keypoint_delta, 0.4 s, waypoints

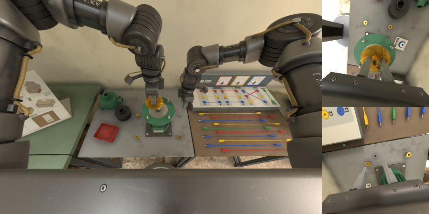R 136 519 388, 0 100 1, 7 1 -100, 42. L -34 390 319, 0 100 0, -1 0 100, 27. Base. Head 0 55. Camera 667, 0 82 57, 100 0 0

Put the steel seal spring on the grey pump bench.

R479380493502500497498499497 L379508490502501472501500526 B500500500
